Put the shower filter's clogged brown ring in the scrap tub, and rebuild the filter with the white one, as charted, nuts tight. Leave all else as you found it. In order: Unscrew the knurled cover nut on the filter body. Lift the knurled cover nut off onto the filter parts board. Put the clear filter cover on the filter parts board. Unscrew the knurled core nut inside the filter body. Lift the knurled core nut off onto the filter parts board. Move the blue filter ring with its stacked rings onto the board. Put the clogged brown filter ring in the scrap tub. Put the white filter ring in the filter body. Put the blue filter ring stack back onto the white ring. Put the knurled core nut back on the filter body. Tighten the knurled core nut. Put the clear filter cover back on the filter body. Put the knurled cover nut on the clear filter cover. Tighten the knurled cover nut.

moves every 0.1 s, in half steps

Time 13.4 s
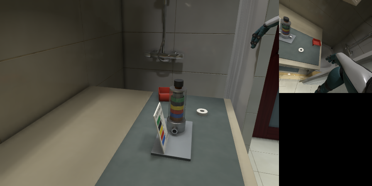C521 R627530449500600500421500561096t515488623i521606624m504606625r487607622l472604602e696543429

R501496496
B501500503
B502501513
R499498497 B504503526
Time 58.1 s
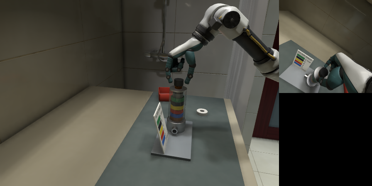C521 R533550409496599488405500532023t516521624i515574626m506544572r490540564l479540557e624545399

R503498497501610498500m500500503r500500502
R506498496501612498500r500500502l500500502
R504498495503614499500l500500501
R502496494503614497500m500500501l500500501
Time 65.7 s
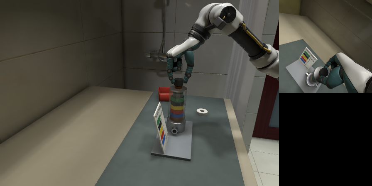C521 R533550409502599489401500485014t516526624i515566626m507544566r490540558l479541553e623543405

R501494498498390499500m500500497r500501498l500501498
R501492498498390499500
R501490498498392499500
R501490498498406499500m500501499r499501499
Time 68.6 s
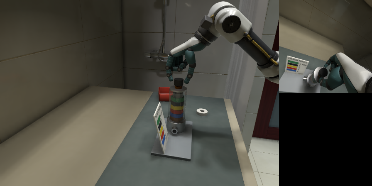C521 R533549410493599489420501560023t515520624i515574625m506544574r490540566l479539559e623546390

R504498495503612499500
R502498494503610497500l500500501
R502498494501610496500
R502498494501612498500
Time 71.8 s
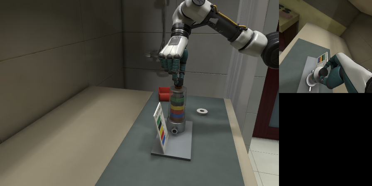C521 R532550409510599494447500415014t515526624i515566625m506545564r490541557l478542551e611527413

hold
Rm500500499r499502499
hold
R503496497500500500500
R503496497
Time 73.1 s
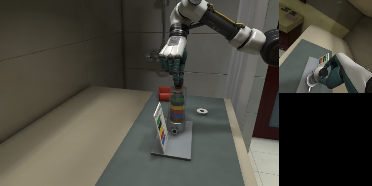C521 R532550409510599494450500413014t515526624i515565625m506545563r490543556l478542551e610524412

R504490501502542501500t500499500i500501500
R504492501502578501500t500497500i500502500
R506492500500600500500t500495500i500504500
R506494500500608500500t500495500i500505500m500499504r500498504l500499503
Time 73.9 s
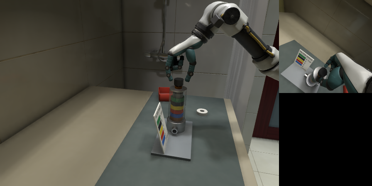C521 R533549410497599488403500524023t514520624i515574625m506544569r490541562l478540556e623545398

R504500495501610498500r500500502l500500502
R504500495501612498500i500499500m500500503r500500502
R504500495501614498500r500500502
R502500494501614496500l501500501
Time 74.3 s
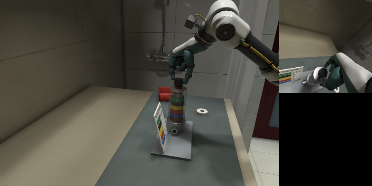C521 R533549410489599493451501587023t514520624i515573625m506543574r490541564l478540558e619542380

R503500492501614496500
R503498492501612498500r500499501
R504496495503590499500l500499501
R503496497503546499500
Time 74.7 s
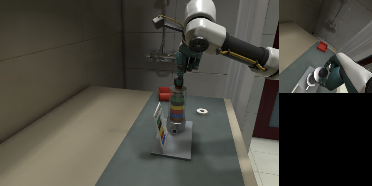C521 R533549409488599503525500597023t514520624i515573625m506543574r490540566l479540559e607529375

hold
hold
hold
hold
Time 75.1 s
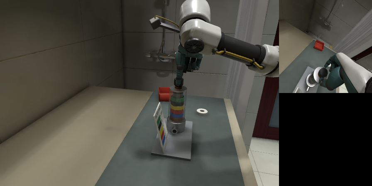C521 R533549409489599504531500595023t514520624i515573625m506543574r490540566l478539559e606527375

Rt501504500i500496500
hold
Rt501504500i500495500
Rt500504500i500495500
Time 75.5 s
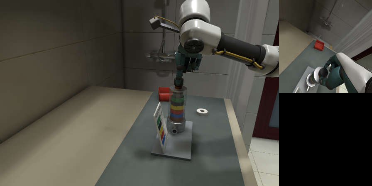C521 R533550409489599504531500595018t515524624i515570625m506543574r490540566l478539559e606527375

Ri500495500
R503496499500492500500t500499500i500495500
R503498499500454500500t500502499i500497499
R502498501500414500500t501507498i501493498m500500498r500500498l501500498
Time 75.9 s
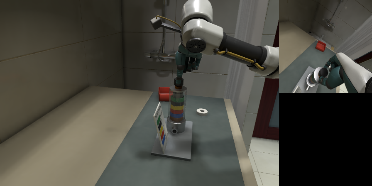C521 R533550409489599502517500599016t515524624i515567626m506543574r490540566l478539559e609531375

R503496499499394502500t501512498i502489497m500500497r500500497
R502496501499388502500l501501497
R500496500500388500500t500510498i501489497m500500497r500500497
R500496500500386500500m500500497r500500497l501501498
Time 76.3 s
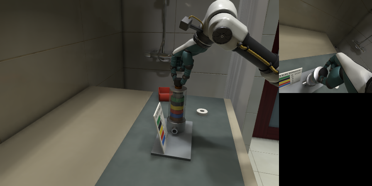C521 R533550409491599493442501581014t516526624i516566625m506544571r490540563l479540556e620543381

R500496500500388500500m500500497l500500498
R501496498500390500500m500500497r500500497l500500498
R501496498500390500500
R501496498500390500500m500500497r500501497l500501498
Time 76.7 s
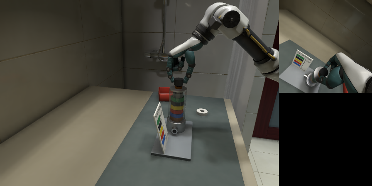C521 R533550409499599489401500514014t516526624i515566625m507544567r490540560l479540554e623545400

R501494498498390499500
R501494498498388499500m500500497r500501498l500501498
R501494498498390499500
R501492498498398499500t499510498m500501498r500501498l500501498
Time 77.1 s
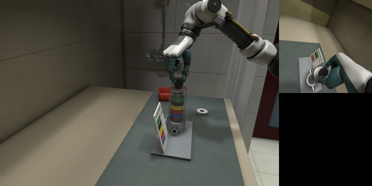C521 R532550409507599491422500438014t516526624i515566625m507544564r490541558l478541552e617533413

R503490497498418499500
R503490497498456499500
Rr500502499
R504492499
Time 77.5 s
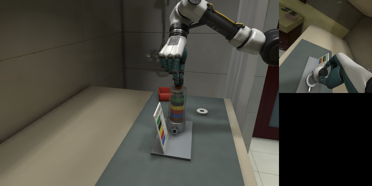C521 R532549409510599493450499413014t515526624i515566625m507545563r490542556l478542551e610524412

hold
Rt500505499i501494499r499500500
Rt501500500i500499500r500499500
R503494499502518501500t500498500i500502500
R504494501502554501500t500496500i500503500
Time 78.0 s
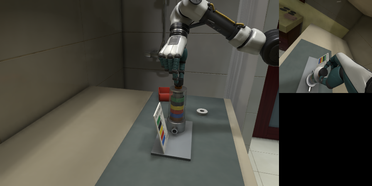C521 R532549409510599493446500416016t516525625i515568626m507545563r490542556l478542551e611526412

R504496499500584500500t500495500i500504500
R504498499500602500500t500497500
R505500497500610500500t500498500
R504500495500612500500i500501500m500499505r500499502l500498504
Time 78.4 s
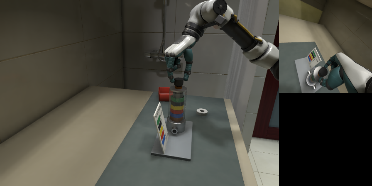C521 R533549410504599489405500470022t515521624i515571626m507545563r490542556l478542551e622539410

R504500495500610500500i500501500m500500506r500498506l500499503
R504500495500610500500m500500506r500499505l501498506
R504500495501608498500m500500506r500499503l501499502
R504500495501610498500m500499505r499501504l501498503
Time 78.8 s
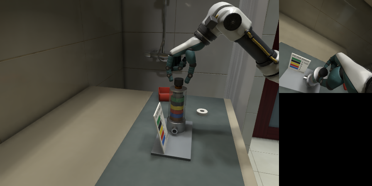C521 R533549409494599489412500548023t515521624i515573626m507544570r490541561l479540556e623546391

R504498495501614498500l501499503
R504500495503614497500r500501503
R502498494503612497500m499500501r500500502l500500502
R502498494501612498500
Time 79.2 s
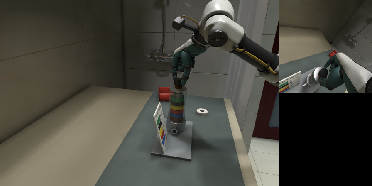C521 R533550409488599497476500597022t515521624i515573626m507543573r490541565l479539559e615539377

R502498494501608498500r500499501
R504496495503578499500r500499501
R503496497503534499500l500500501
R503496497500508500500
